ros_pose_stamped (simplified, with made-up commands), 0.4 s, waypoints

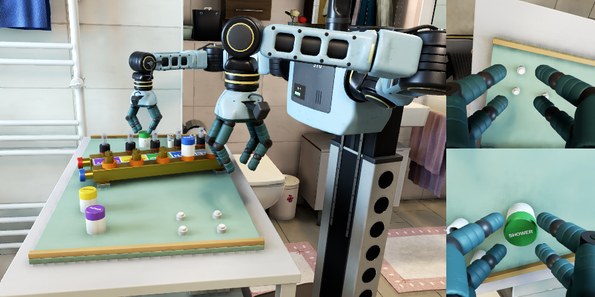R 516 -364 74, 0 0 -100, 86 -51 0, 30, tips 19 -23 131, 19 23 131, -19 23 131, -19 -23 131. L 474 308 187, 1 0 -100, 100 0 1, 27, tips 18 22 131, 19 -21 131, -19 -21 131, -19 22 131. Base. Camera 760 928 432, -36 -88 -31, -93 37 4
right_pose: {position: {x: 0.5159, y: -0.3636, z: 0.0738}, orientation: {x: 0.868, y: 0.496, z: -0.002, w: 0.001}}
right_gripper: {position: 0.0302}
right_thumb: {thumb_x: 0.0190, thumb_y: -0.0232, thumb_z: 0.1309}
right_index: {index_x: 0.0186, index_y: 0.0232, index_z: 0.1314}
right_middle: {middle_x: -0.0186, middle_y: 0.0234, middle_z: 0.1312}
right_ring: {ring_x: -0.0186, ring_y: -0.0233, ring_z: 0.1313}
left_pose: {position: {x: 0.4737, y: 0.3081, z: 0.1867}, orientation: {x: 0.706, y: 0.708, z: 0.003, w: 0.001}}
left_gripper: {position: 0.0267}
left_thumb: {thumb_x: 0.0184, thumb_y: 0.0215, thumb_z: 0.1307}
left_index: {index_x: 0.0186, index_y: -0.0214, index_z: 0.1305}
left_middle: {middle_x: -0.0186, middle_y: -0.0214, middle_z: 0.1307}
left_ring: {ring_x: -0.0186, ring_y: 0.0220, ring_z: 0.1306}
base: {forward: 0.0000, left: 0.0000, turn_left: 0.000}

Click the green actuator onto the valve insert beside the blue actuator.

right_pose: {position: {x: 0.5160, y: -0.3634, z: 0.0533}, orientation: {x: 0.858, y: 0.514, z: -0.002, w: 0.001}}
right_gripper: {position: 0.0303}
right_thumb: {thumb_x: 0.0190, thumb_y: -0.0229, thumb_z: 0.1309}
right_index: {index_x: 0.0186, index_y: 0.0234, index_z: 0.1313}
right_middle: {middle_x: -0.0186, middle_y: 0.0232, middle_z: 0.1311}
left_pose: {position: {x: 0.4736, y: 0.3079, z: 0.1868}, orientation: {x: 0.706, y: 0.708, z: 0.003, w: 0.001}}
left_gripper: {position: 0.0265}
left_thumb: {thumb_x: 0.0183, thumb_y: 0.0224, thumb_z: 0.1306}
left_index: {index_x: 0.0186, index_y: -0.0218, index_z: 0.1305}
left_middle: {middle_x: -0.0186, middle_y: -0.0212, middle_z: 0.1308}
left_ring: {ring_x: -0.0186, ring_y: 0.0216, ring_z: 0.1305}
